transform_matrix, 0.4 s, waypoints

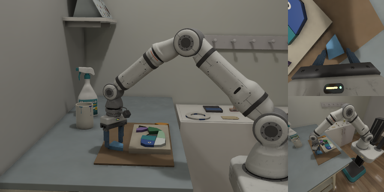R 636 -194 34, 0 -1 -100, 61 79 0, 67. Base. Camera 405 1018 509, 8 -97 -22, -100 -9 1
matrix: -0.792 0.611 0.003 0.636 0.611 0.792 -0.006 -0.194 -0.005 -0.003 -1.000 0.034; gripper: 0.067
base: 0.000 0.000 0.000

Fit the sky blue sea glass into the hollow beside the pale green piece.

matrix: -0.792 0.611 0.002 0.636 0.611 0.792 -0.006 -0.194 -0.005 -0.003 -1.000 0.037; gripper: 0.054
